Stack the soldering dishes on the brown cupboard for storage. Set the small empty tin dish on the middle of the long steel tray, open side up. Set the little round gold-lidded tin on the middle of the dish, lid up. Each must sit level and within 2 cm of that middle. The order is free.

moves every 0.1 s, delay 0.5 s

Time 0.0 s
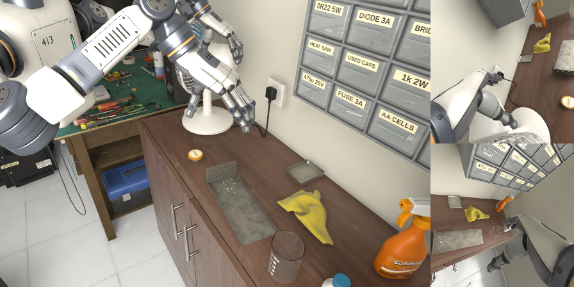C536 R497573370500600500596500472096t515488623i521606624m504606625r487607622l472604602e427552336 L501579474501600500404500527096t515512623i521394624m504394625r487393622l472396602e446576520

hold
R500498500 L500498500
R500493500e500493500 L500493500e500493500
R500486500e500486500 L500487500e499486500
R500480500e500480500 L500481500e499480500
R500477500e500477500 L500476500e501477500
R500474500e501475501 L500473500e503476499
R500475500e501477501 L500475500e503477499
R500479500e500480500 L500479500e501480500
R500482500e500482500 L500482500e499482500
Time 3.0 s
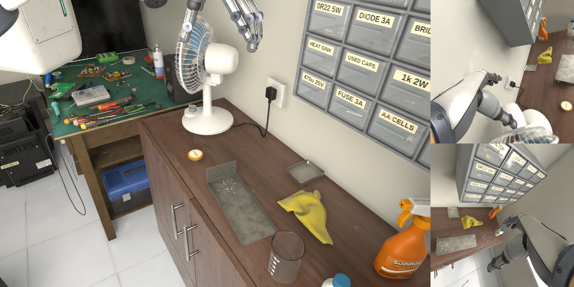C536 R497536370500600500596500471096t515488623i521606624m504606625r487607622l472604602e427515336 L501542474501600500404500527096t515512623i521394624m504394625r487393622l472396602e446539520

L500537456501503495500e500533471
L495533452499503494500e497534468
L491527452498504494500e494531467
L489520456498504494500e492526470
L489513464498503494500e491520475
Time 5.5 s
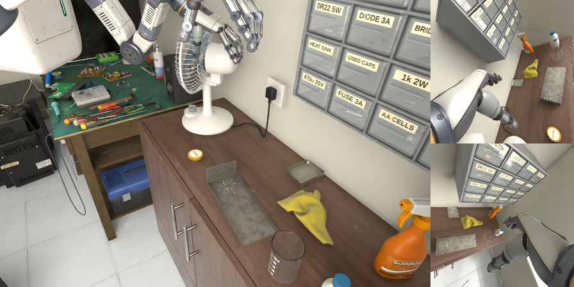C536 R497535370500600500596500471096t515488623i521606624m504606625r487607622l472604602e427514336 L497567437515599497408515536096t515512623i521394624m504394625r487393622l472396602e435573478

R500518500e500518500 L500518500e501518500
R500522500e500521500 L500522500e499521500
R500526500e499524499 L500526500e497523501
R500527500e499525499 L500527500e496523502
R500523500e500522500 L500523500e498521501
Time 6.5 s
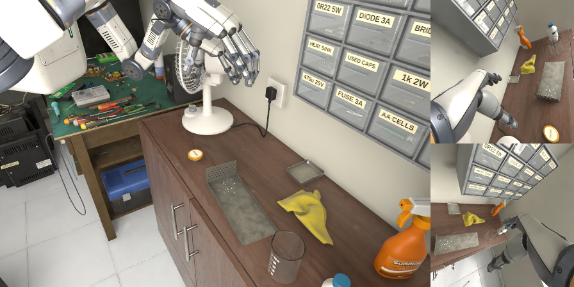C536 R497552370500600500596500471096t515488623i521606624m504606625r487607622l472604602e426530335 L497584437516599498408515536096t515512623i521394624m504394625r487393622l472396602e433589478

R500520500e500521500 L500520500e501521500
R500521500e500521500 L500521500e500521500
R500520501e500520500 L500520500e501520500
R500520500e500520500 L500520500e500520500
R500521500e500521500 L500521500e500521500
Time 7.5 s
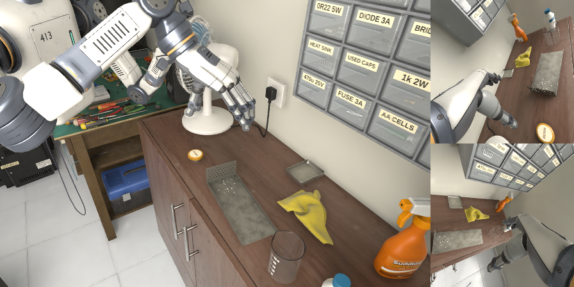C536 R497574370500600500596500472096t515488623i521606624m504606625r487607622l472604602e426553335 L497606437516599498408515536096t515512623i521394624m504394625r487393622l472396602e434611478

R500520500e500520500 L500520500e501521500
R500519500e500520500 L500519500e501520500
R500518500e501519501 L500518500e502520499
R500514500e501517501 L500514500e504518498
R500508500e501511501 L500508500e504512498
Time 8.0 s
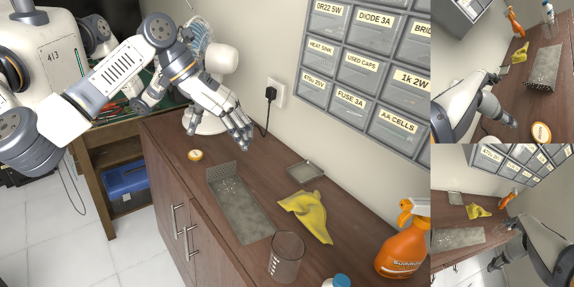C536 R497586370500600500596500472096t515488623i521606624m504606625r487607622l472604602e426564335 L497618437515599498408515536096t515512623i521394624m504394625r487393622l472396602e434622478

R500503500
R500501500 L500501500
hold
hold
hold
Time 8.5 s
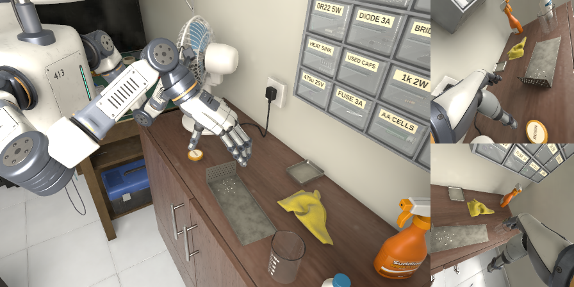C536 R497594370500600500596500472096t515488623i521606624m504606625r487607622l472604602e427573336 L497626437516599498408515536096t515512623i521394624m504394625r487393622l472396602e435632477

hold
Lt500503499i500496498m500498499
Lt500511495i500486493m500492496r500495498l500498499
Lt500518489i500481488m500485491r500489494l499493495
Lt504521485i500480486m500484489r500480487l498485488
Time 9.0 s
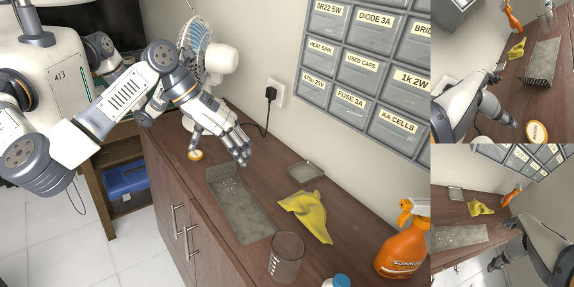C536 R497594370500600500596500472096t515488623i521606624m504606625r487607622l472604602e427573336 L497626437515599498408515536096t515512623i521394624m504394625r487393622l472396602e435632477

Lt500514488i500486488m500484488r500485488l498483485
Lt500508493i500492492m500489491r500491492l499488488
Lt497502497r500494494
Lt499501499r500495496l499496495
L502501499l499497496
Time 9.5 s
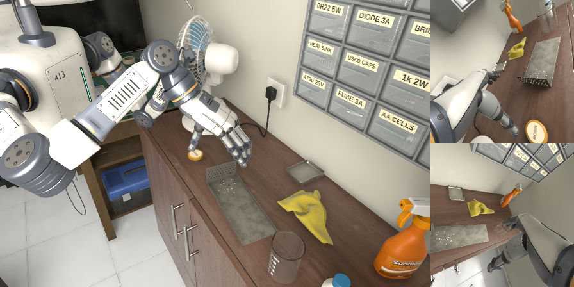C536 R497594370500600500596500472096t515488623i521606624m504606625r487607622l472604602e427573336 L497626437515599498408515536096t516529614i521378615m504380617r487382616l471390598e435632477

L509507497e503497506
L519513496l499497496e508495510
L531518495501498501500l499497496e512493504
L540521492501497502500
L548522489502495503500
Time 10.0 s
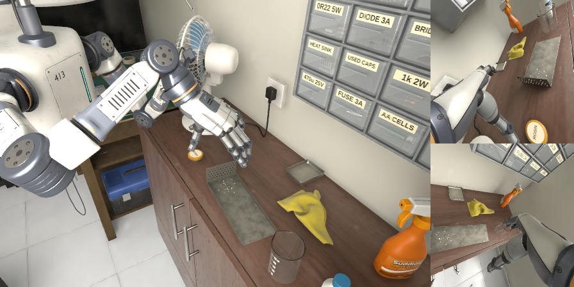C536 R497594370500600500596500471096t515488623i521606624m504606625r487607622l472604602e427573336 L497626437515599498408515536096t515536607i521370607m504370608r487370605l470378587e435632477

L551522487502494504500e531480486
L551520482502494504500e535473487
L548519479502494504500e536467485
L537515477501495502500e528470482
L527512479501497500500
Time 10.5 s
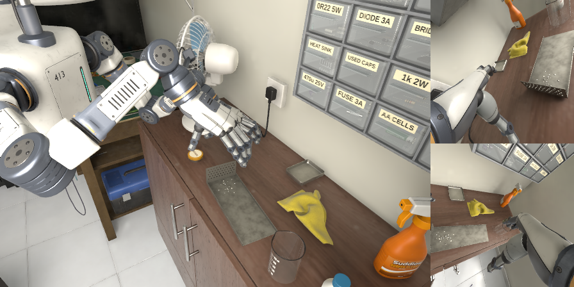C536 R497594370500600500596500471096t515488623i521606624m504606625r487607622l472604602e427573336 L515635433512599500406511532096t515537606i521370607m504369608r487369605l470377586e443627476

L519510482
L511507487500499499500
L505503492
hold
hold
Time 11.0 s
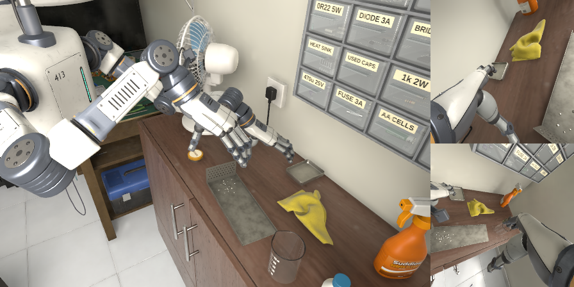C536 R497594370500600500596500471096t515488623i521606624m504606625r487607622l472604602e427573336 L537645423504600505403503523096t515537606i521370607m504369608r487369605l470377586e459612467

hold
L503508499
L505515498501500500500
L503518498502500501500
L499515499
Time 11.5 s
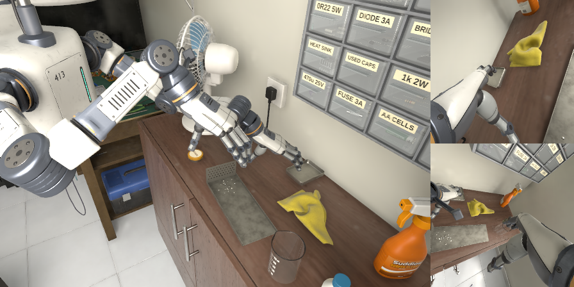C536 R497594370500600500596500472096t515488623i521606624m504606625r487607622l472604602e427573336 L540646419505600505403504522096t515537606i521370607m504369608r487369605l470377586e460610462

L493509503501500500500
L487503506
L481501509
L476501511499501500500e488518525
L473500513499502501500e487517528
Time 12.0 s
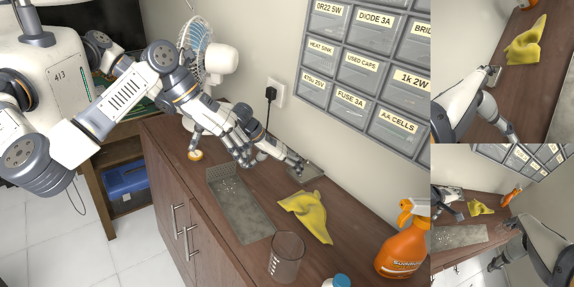C536 R497594370500600500596500471096t515488623i521606624m504606625r487607622l472604602e427573336 L541652418504600506403502522096t515537606i521370607m504369608r487369605l470377586e460609460

L472500513e486515526
L471500513499501501500e484515523
L472501513499501501500
L475501512499501501500
L478500510499501501500
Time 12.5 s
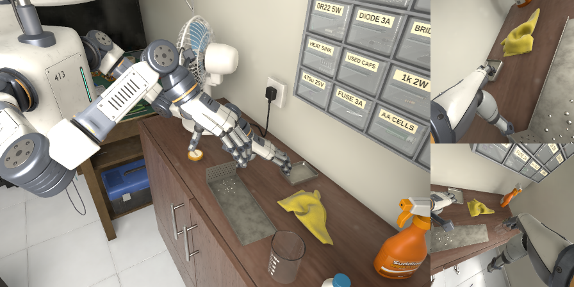C536 R497594370500600500596500472096t515488623i521606624m504606625r487607622l472604602e427573336 L530654423505600506403503524096t515537606i521370607m504369608r487369604l470377586e454618471

L485500507
L490500505
L495501503
L499500501500500501500
L500500500
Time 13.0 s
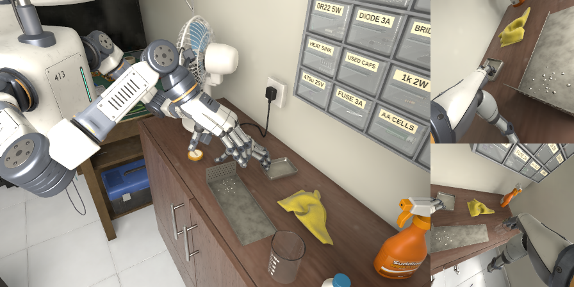C536 R497594370500600500596500472096t515488623i521606624m504606625r487607622l472604602e427573336 L516654430505600504403504526096t515537606i521370607m504369608r487369604l470377586e445625482

hold
L500499499t500496504i500507506m500507506r500507506l502506507
L500491498t500488509i500513510m500513510r500513510l502512511
L499482496500501499500t500488509i500513510m500513510r500513510l502512511
L490474495499502499500t500490507i500497498m500513509r500512509l500512509
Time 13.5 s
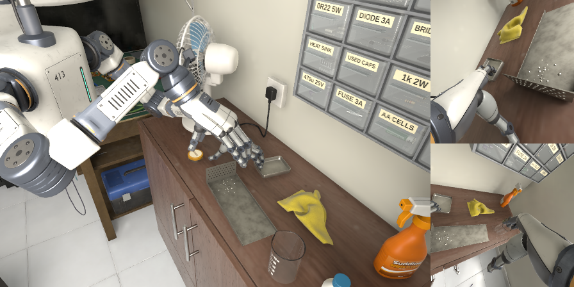C536 R497594370500600500596500472096t515488623i521606624m504606625r487607622l472604602e427573336 L514654431504600504403503526096t515537606i521370607m504369608r488369604l470377586e444626484

L478471496499504500500t500494504m500512508r500511508l500513508
L465474504499506501500t500496503m500512506r500512507l500512507
L455479511498508501500t500496502m500513503r500513504l500510505
L454487516497508501500t500495503i500500499m500513501r500514501l500505502
L456491518498507502500t500491504m500512500r500512500l500504502
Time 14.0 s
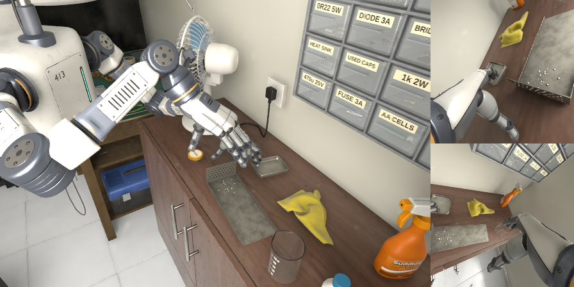C536 R497594370500600500596500472096t515488623i521606624m504606625r487607622l472604602e427573336 L512647430505600504404504527096t515525616i521381616m504383619r488382615l473392600e445625483

L463496517499506502500t500491504m500512500r500512500l500504501
L470499514499505502500t500489504m500505500r500506500
L481501510t500490502m500505500r500505500
L489502507500502501500t500492501m500504500r500504500
L495502504t500489500
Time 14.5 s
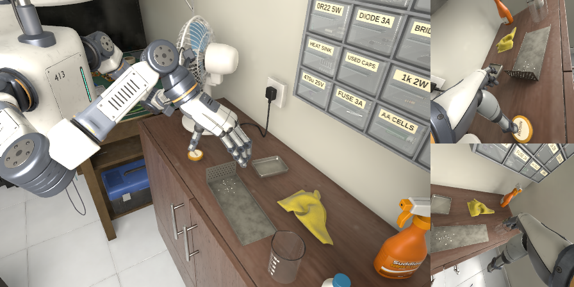C536 R497594370500600500596500472096t515488623i521606624m504606625r487607622l472604602e427573336 L490637435505600499408504539096t515517621i521373610m504403625r488403621l473409608e437627494

Lt500494500m500501500r500493501l500492497
Lt500492501i500505504m500503500r500487500l500489496
Lt500497500i500504504m500501500r500502500l500501501
Lt500497500i500512509m499500500r500505499
Li500512508m500499500r500509500
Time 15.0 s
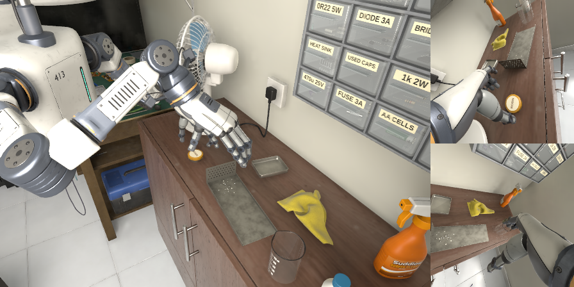C536 R497594370500600500596500472096t515488623i521606624m504606625r487607622l472604602e427573336 L481637440503600498410504544093t515501625i521373609m504413625r488412621l473411609e430627502

Lt500499500i500513509
Li500512507
Li500513505
Li500515503
hold
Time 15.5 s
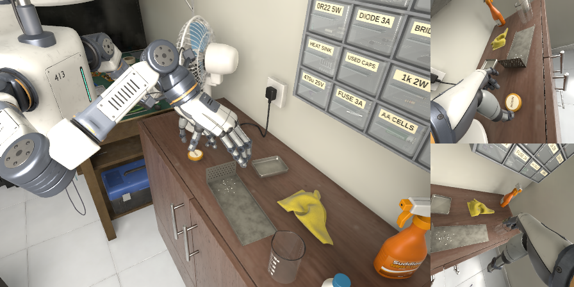C536 R497594370500600500596500472096t515488623i521606624m504606625r487607622l472604602e427573336 L481637440503600498410503544080t515494625i521384618m504414625r488410622l472410609e430627502

Li500512500
Lt500495500i500502501m500502500
Lt501482498i500506501m500505499
Lt500501500i500500499m500499500
L500504500t500494499i500508499m500501500
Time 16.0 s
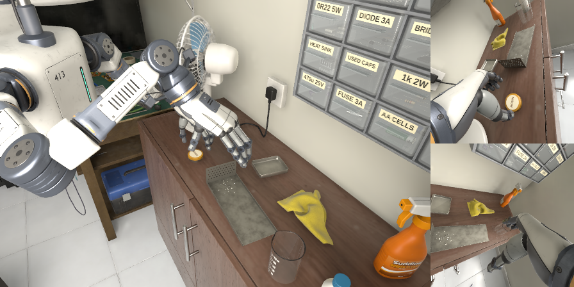C536 R497594370500600500596500472096t515488623i521606624m504606625r487607622l472604602e427573336 L481637440503600498410503544070t515494625i521404626m504414625r488412622l472410609e430627502

L499511499t499510500i500503499m500497500
L498517499i500502500m500498500
L499518500
L500516500
L500514500
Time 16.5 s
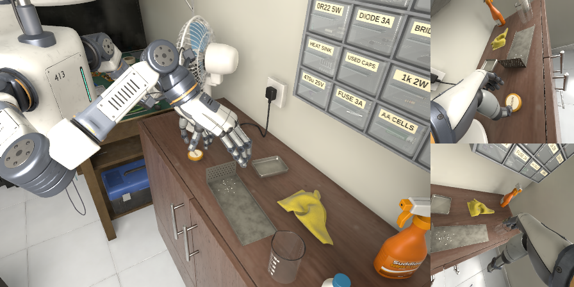C536 R497594370500600500596500472096t515488623i521606624m504606625r487607622l472604602e427573336 L481638440503600498410503544059t515487625i521411625m504415625r488412622l472410609e430627502

L500511500
L499509500
L500506500
L500503500
hold
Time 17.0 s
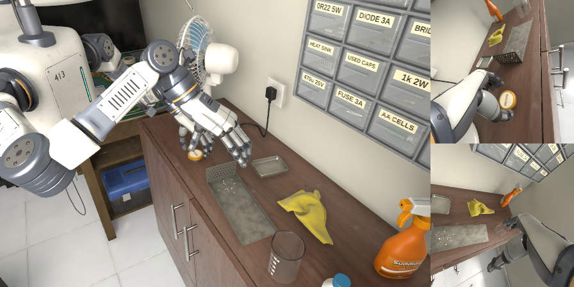C536 R497594370500600500596500472096t515488623i521606624m504606625r487607622l472604602e427573336 L480646440503600498410503544064t515493624i521413625m504413625r488412622l472410609e425628504

hold
Lt500495500i500505500m500505500r500504500l500503500
Lt500488500i500512500m500512500r500511500l500511500
Lm500512500r500511500l500511500
Lt500495500i500501500m500501500r500506500l500505500
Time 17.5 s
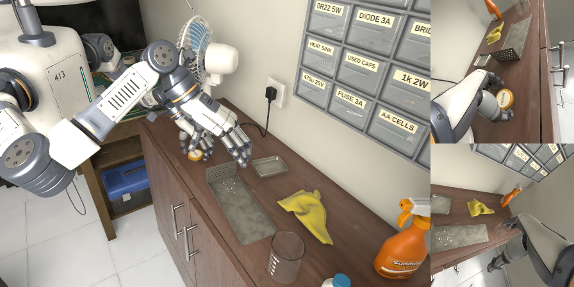C536 R497594370500600500596500472096t515488623i521606624m504606625r487607622l472604602e427573336 L480649440503600498410503544065t515493624i521413625m504413625r488412622l472410609e423628504

Lt501493500i500501500m500499500r500504500l500503500
Lt501493499
Lt500494499i500504499m500504499r500503500l500503500
Lt500495499i500505499m500505499r500503500l500503500
hold
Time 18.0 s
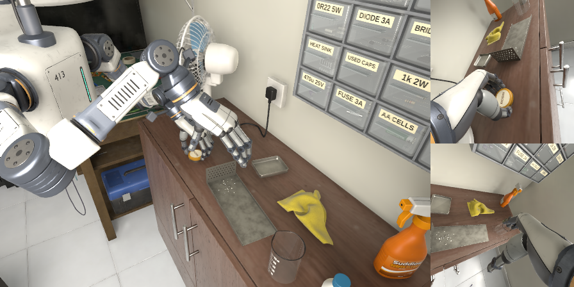C536 R497594370500600500596500472096t515488623i521606624m504606625r487607622l472604602e427573336 L480649440503600498410503544047t515485624i521423625m504422625r488423622l473421609e423628504

Lt500494500
Li500503500
hold
Le495505494
Le489511485
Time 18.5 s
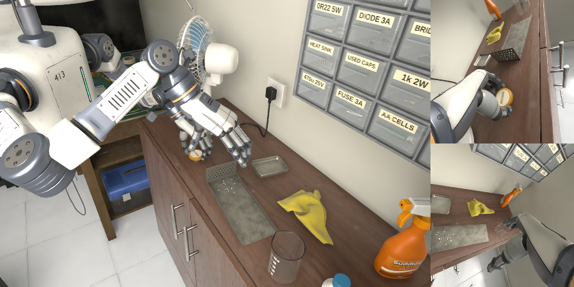C536 R497594370500600500596500472096t515488623i521606624m504606625r487607622l472604602e427573336 L480649440503600498410503544046t515483624i521423625m504421625r488427622l472425609e423628504

Le485514479
Le484513477
L501500500e484512475
Le488508480
Lt499493499
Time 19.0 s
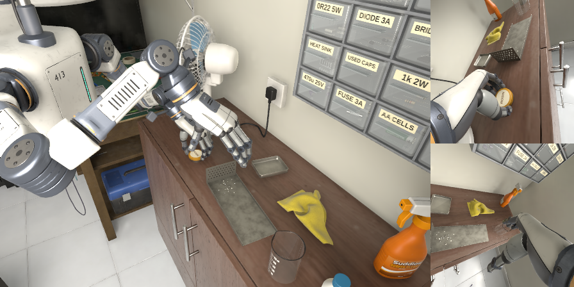C536 R497594370500600500596500472096t515488623i521606624m504606625r487607622l472604602e427573336 L480649440503600498410503544046t515483625i521423625m504422625r488427622l472425609e421631501

hold
hold
R491499492499500498500 L503492500500499499500
R481498483499500496500 L508484500500498499500
R471497474 L519476496500495500500
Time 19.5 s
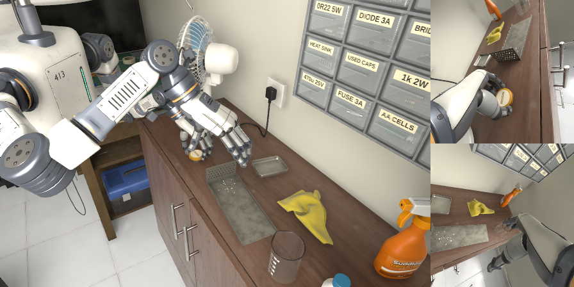C536 R497594370500600500596500472096t515488623i521606624m504606625r487607622l472604602e427573336 L480649440503600498410503544046t515483625i521423625m504422625r488427622l472425609e414636491

R466497469 L530472491500492500500
R468496470 L539470485500488500500
R472497475 L543470480501485500500e554480471
R480498482 L546469477501483500500e558470478
R487498488 L547470475500482500500e557461483
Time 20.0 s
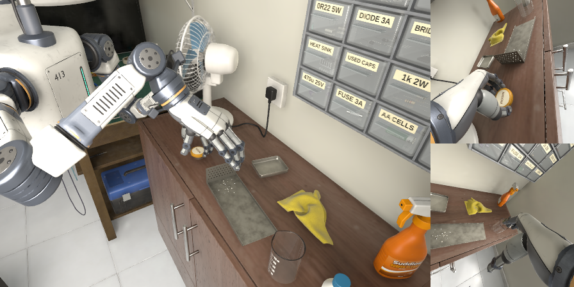C536 R490593363504600499596496471096t515488623i521606624m504606625r487607622l472604602e419574329 L484643440503600498409504541046t514483625i521423625m504421625r488427622l472425609e421635488

R494499494 L547471473500481499500e552453484
L546472472500481499500e545448481
L544472470500482499500e537446474
L540473470499482499500e526448466
L530477472499485498500e513458462
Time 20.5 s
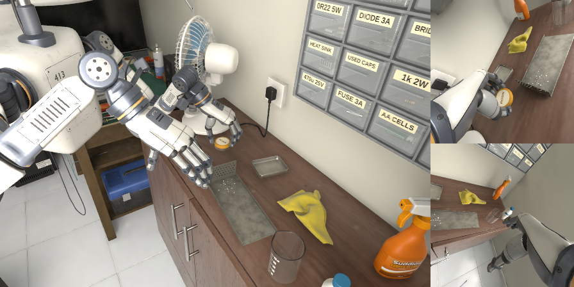C536 R477592351504600499596496472096t515488623i521606624m504606625r487607622l472604602e403574321 L507627429502600500401502514046t514483625i521423625m504421625r488427622l472425609e450622474

L520481474500488498500e505464464
L508488480500493499500e501476475
L501492486499496499500e500486487
L498497493
hold
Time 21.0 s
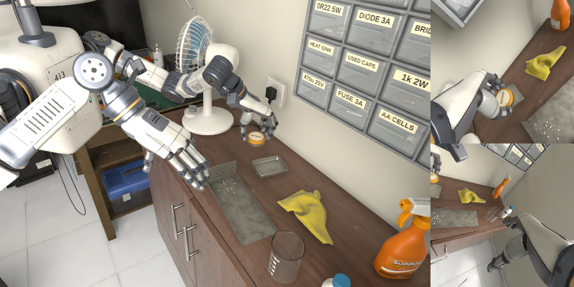C536 R476592351503600499596497472096t515488623i521606624m504606625r487607622l472604602e403574321 L529612413503600501402503480046t514483625i521423625m504421625r488427622l472425609e467595457

hold
hold
hold
R500504500e500505500 L500504500e500503499
R500510500e500511500 L500510500e500510499
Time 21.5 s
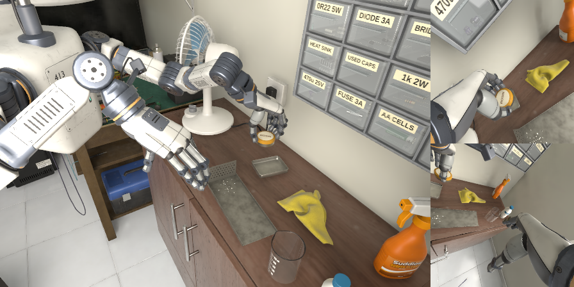C536 R476592351503600499596497472096t515488623i521606624m504606625r487607622l472604602e403574321 L531609407503600501404504472046t514483625i521423625m504421625r488427622l472425609e467587450

R500517500e500517500 L500517500e500517500
R500522500e499520500 L500522500e500521500
R500524500e498521499 L500524500e500522500
R500523500e499521500 L500523500e500522500
R500521500e500521500 L500521500e500520500
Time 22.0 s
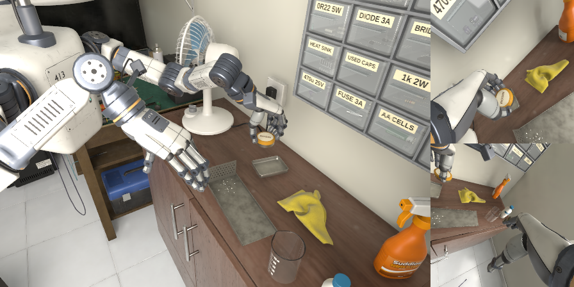C536 R476594351503600499596497472096t515488623i521606624m504606625r487607622l472604602e403576321 L531611407504600501404504472046t514483625i521423625m504421625r488427622l472425609e467589450

R500518500e500519500 L500518500e500518500
R500517501e500518500 L500517500t501493499e500517500
R500517500e500517500 L500516500e500517500
R500518500e500518500 L500518500e500518500
R500517500e500518500 L500517500e500517500
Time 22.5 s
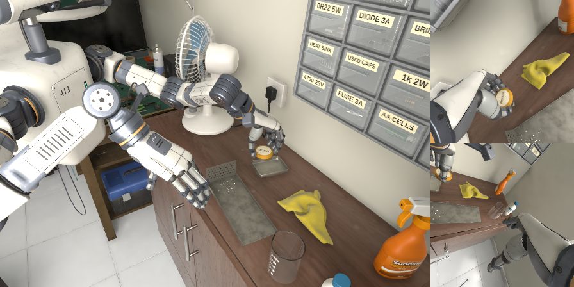C536 R476606351503600499596497471096t515488623i521606624m504606625r487607622l472604602e402588321 L531623407503600501404504473046t514483625i521423625m504421625r488427622l472425609e467601451

R500515500e501516500 L500515500e500515500
R500515500e500515500 L500514500e501515500
R500519500e500518500 L500518500e500519499
R500518500e500519500 L500518500e500519499
R500514500e502518501 L500514500e501516499
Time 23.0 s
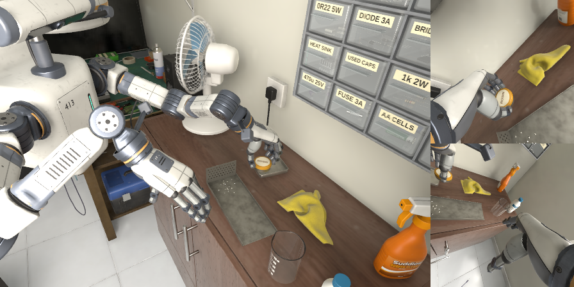C536 R476616351503600499596497472096t515488623i521606624m504606625r487607622l472604602e402597321 L531633407504600501404504473046t515483624i521423625m504421625r488427622l472425609e466611451

L500506500
hold
hold
hold
hold
